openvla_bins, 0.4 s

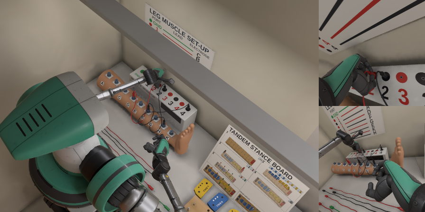R -43 159 1619, -61 -17 78, 71 -55 44, 12, tips 17 28 107, 17 66 108, 7 44 74, -10 40 66, -21 39 59. L 0 -118 1884, 1 52 85, -26 83 -50, 1, tips 16 -35 107, 18 -56 110, 7 -45 63, -10 -43 56, -22 -42 51. Base. Camera 2420, 6 -58 -81

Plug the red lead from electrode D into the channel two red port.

128 128 128 128 128 128 31 128 128 128 128 128 128 128 128 128 128 128 128 128 128 128 128 126 125 128 128 128 23 125 153 142 122 101 142 128 129 137 129 131 135 128 130 133 128 128 128
